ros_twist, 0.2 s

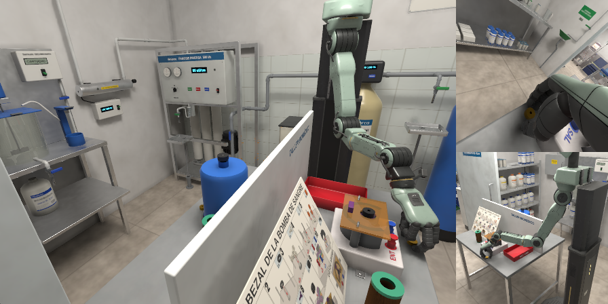R 631 315 19, 0 0 -100, 87 49 0, 38, tips 19 28 148, 31 85 150, 8 85 150, -13 49 80. Base. Camera 1381 85 576, -80 -46 -38, -47 88 -5

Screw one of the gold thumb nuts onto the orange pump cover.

twist: {linear: {x: 0.000, y: 0.000, z: 0.000}, angular: {x: 0.00, y: 0.00, z: 0.00}}
gripper: {position: 0.031}
thumb: {thumb_x: 0.000, thumb_y: 0.025, thumb_z: 0.000}
index: {index_x: 0.001, index_y: -0.022, index_z: 0.002}
middle: {middle_x: 0.000, middle_y: -0.026, middle_z: 0.000}
ring: {ring_x: 0.000, ring_y: 0.000, ring_z: 0.000}
cmd_vel: {linear: {x: 0.000, y: 0.000}, angular: {z: 0.00}}
